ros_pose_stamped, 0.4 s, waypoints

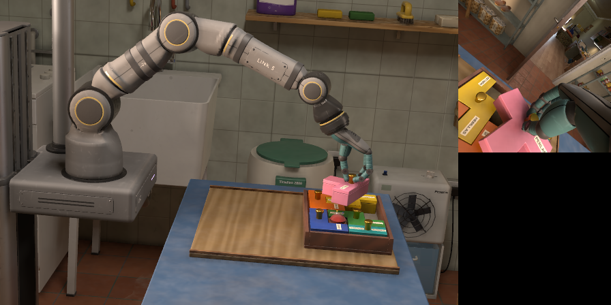R 646 -42 131, -4 0 -100, 99 -14 -4, 5, tips 12 30 105, 18 48 102, 2 48 101. Base. Camera 495 -1647 657, -7 95 -29, 99 9 6
pose: {position: {x: 0.6461, y: -0.0418, z: 0.1307}, orientation: {x: -0.755, y: -0.656, z: 0.016, w: 0.015}}
gripper: {position: 0.0055}
thumb: {thumb_x: 0.0120, thumb_y: 0.0298, thumb_z: 0.1048}
index: {index_x: 0.0176, index_y: 0.0478, index_z: 0.1023}
middle: {middle_x: 0.0024, middle_y: 0.0480, middle_z: 0.1005}
base: {forward: 0.0000, left: 0.0000, turn_left: 0.000}

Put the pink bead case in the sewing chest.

pose: {position: {x: 0.6987, y: -0.0204, z: 0.1131}, orientation: {x: -0.578, y: -0.816, z: 0.007, w: 0.015}}
gripper: {position: 0.0000}
thumb: {thumb_x: 0.0114, thumb_y: 0.0425, thumb_z: 0.1008}
index: {index_x: 0.0174, index_y: 0.0423, index_z: 0.1003}
middle: {middle_x: 0.0034, middle_y: 0.0415, middle_z: 0.0969}
base: {forward: -0.0001, left: 0.0000, turn_left: 0.000}
